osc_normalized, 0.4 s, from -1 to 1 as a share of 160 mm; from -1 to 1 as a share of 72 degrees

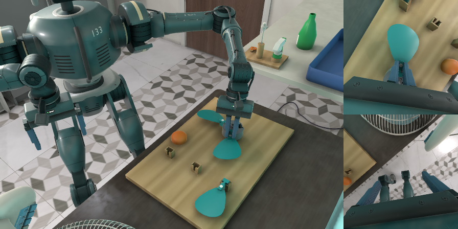R 393 -137 221, 0 0 -100, 0 -100 0, 110. L 466 369 74, 21 -21 -95, -71 -71 0, 12. Base. Camera 1062 -96 779, -71 30 -64, 42 90 -4

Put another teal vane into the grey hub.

[0.000, 0.000, 0.000, 0.000, 0.000, 0.000, -1.00, 0.000, 0.000, -0.021, 0.000, 0.000, 0.000, 0.55, 0.000, 0.000, 0.000]
